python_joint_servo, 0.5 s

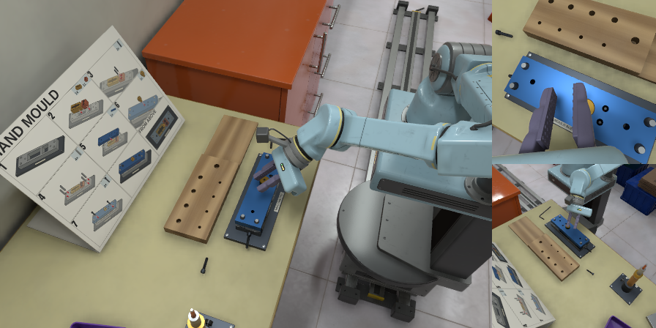R joints -102 67 -75 131 124 55 71, 429 361 826, 65 38 -66, 54 -84 6, 20. Torso joints 429. Camera 289 852 1520, 21 -58 -79, -95 -33 -1
arm.servo_j([-1.772, 1.163, -1.301, 2.293, 2.166, 0.955, 1.244])
arm.gripper.move(0.020)
torso.move(0.429)

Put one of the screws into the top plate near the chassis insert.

arm.servo_j([-1.647, 1.037, -1.193, 2.000, 1.647, 0.835, 1.399])
